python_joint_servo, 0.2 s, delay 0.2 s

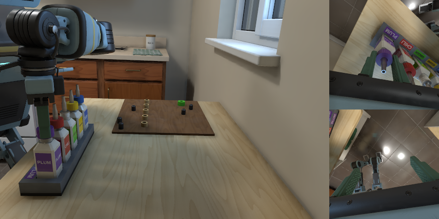R joints 152 62 -78 124 -56 112 -110, 358 -279 1041, 0 0 -100, 0 -100 0, 110. L joints 136 -1 -89 65 100 -95 129, 554 -57 924, 0 -1 -100, -88 47 0, 33. Torso joints 295. Base. Camera 1062 -317 1153, -56 76 -32, 80 60 4
right.servo_j([2.659, 1.087, -1.356, 2.166, -0.983, 1.950, -1.921])
right.gripper.move(0.110)
left.servo_j([2.371, -0.023, -1.551, 1.136, 1.753, -1.661, 2.247])
left.gripper.move(0.033)
torso.move(0.295)
base.move(0.000, 0.000, 0.000)

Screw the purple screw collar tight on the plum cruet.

right.servo_j([2.665, 1.084, -1.353, 2.160, -0.977, 1.955, -1.920])
left.servo_j([2.359, -0.024, -1.522, 1.135, 1.730, -1.682, 1.297])
left.gripper.move(0.019)
torso.move(0.291)
